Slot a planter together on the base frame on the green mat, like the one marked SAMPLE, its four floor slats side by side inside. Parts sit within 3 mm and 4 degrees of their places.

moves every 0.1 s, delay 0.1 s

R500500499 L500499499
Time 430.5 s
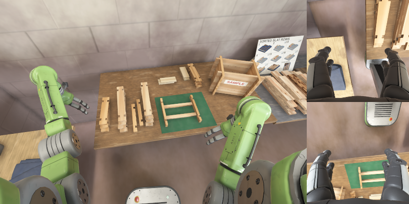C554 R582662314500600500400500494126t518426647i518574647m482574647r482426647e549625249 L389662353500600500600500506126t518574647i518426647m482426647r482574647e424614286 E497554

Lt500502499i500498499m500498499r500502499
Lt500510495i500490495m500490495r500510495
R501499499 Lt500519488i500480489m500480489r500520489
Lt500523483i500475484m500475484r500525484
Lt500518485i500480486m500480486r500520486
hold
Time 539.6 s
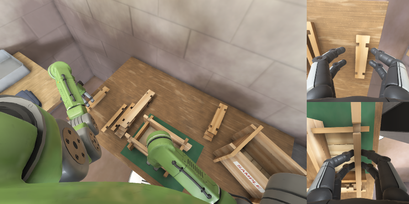C560 R504673273500600500442500419008t519488645i518512646m482512646r482488646e562623224 L393686358504600497416505554062t518539646i518461646m482462646r482538646e431631294 E513560

R500505499 L495509499
L500504499
R501500498500500500500
R501499498
Le502494498
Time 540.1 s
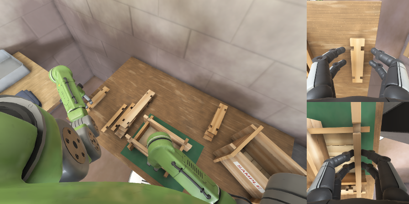C560 R504675272500600500442500419008t519488645i518512646m482512646r482488646e563624223 L391690358500600500418501557062t518539646i518461646m482462646r482538646e431632292 E513560

hold
hold
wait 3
Le501495498
L502498498
hold
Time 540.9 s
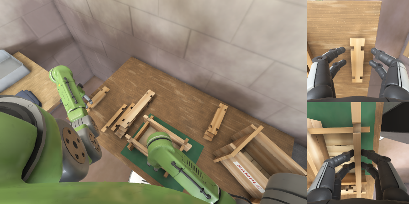C560 R504674272500600500442500419008t519488645i518512646m482512646r482488646e563623223 L391690358500600500418500557062t518539646i518461646m482462646r482538646e431632292 E513560

hold
hold
R499502499 L501504498
R498505499 L501511497500499500500
R499507499 L501520497
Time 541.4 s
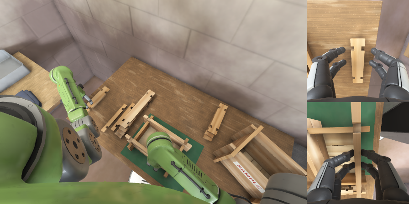C560 R504675273500600499442500419008t519488645i518512646m482512646r482488646e562624224 L391691357500600500418500557062t518539646i518461646m482462646r482538646e432632292 E513560

R500507499 L501525498501498500500
R501507499 L501525497
R501507499 L501521497
R501507499 L501513498
R501506498 L501506499
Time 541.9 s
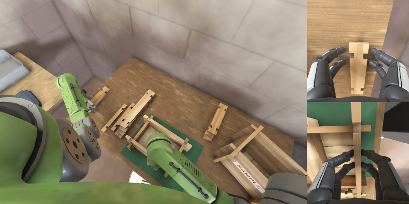C560 R504680273500600499442500419008t519488645i518512646m482512646r482488646e562625224 L392703356501600500416501555062t518539646i518461646m482462646r482538646e432634291 E513560

R500505498 L500502499500500501500
R500504499
R501505500500499500500
R501505500
R501505499
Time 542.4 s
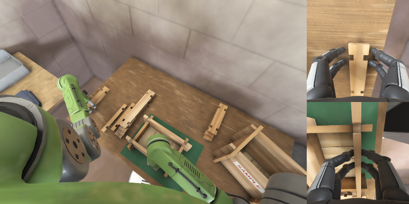C560 R504682273500600499443499418008t519488645i518512646m482512646r482488646e562626224 L391704357500600500416500555062t518539646i518461646m482462646r482538646e432634291 E513560

R501504499
hold
hold
hold
R500500499500499500500
Rt500523488i500466479m500465479r500535479 Lt500497500i500503500m500503500r500497500
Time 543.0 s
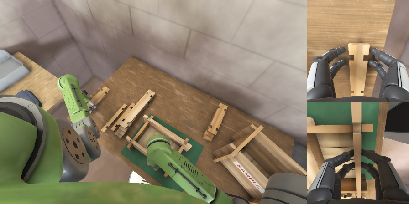C560 R504684273500600499443499418008t519488645i518512646m482512646r482488646e562627224 L391704357500600500416500555062t518539646i518461646m482462646r482538646e432634291 E513560

Rt500508497i500487495m500487495r500513495 Lt500495500i500505500m500505500r500495500
R501499499t500499500i500500501m500501500r500500501 L501500499
Rt500499500i500501500m500501500r500499500 Lt500495500i500505500m500505500r500495500
R500499499t500498499i500501499m500501499r500499499 Lt500495500i500505500m500505500r500495500
R500496499t500498499i500501499m500501499r500499499 Li500505500m500505500r500495500
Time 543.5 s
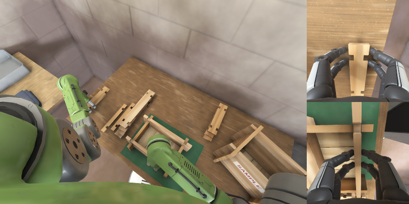C560 R504683273500600499443499418012t519486646i518514647m482514646r482486647e562627224 L392705357500600500416500555052t518534646i518466646m482466646r482534647e432634291 E513560

R501491499t500494500i500506500m500507500r500494500 Lt500495500i500505500m500505500r500495500
R501482501500501500500t500488501i500514500m500513500r500487500 Lt500497499i500505499r500495499
R500476505499503501500t500490501i500511500 Lt500491498i500514497m500513497r500486497
R496477519496507503500t500494501m500507500r500493500 Lt500485496i500523494m500522494r500478494
R493483535493513505500m500503501 Lt500484496i500524493m500524493r500476493
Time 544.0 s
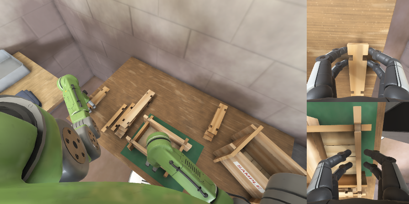C560 R503676275499600498441498419035t519474646i518526646m482525646r482474646e559624225 L392705357500600500416500555045t518530646i518469647m482470646r482531647e432634291 E513560

R490489550491518508500 L500496500
R488493558491521510500 L500493500
R488494562492522512500 L502486500
R488494562492523512500 L506480499500499498500
R489494561493523513500 L518476498497498495500
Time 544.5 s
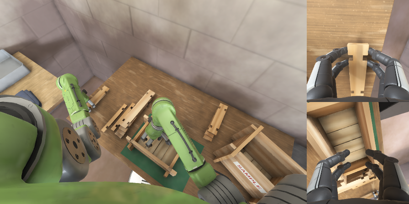C560 R497671302480597485420475446037t519474646i518527646m482527647r482473646e544621246 L392701357500600500416500555044t518530646i518470646m482471646r482530646e433634290 E513560

R488494560495523514500 L531477497495496492500
R488494561497524514500 L545479497493494488500
R488495561498524514500 L553483496491492484500
R488495560499524515500 L557484496491492483500
R487496560500523516500 L557484496491492482500
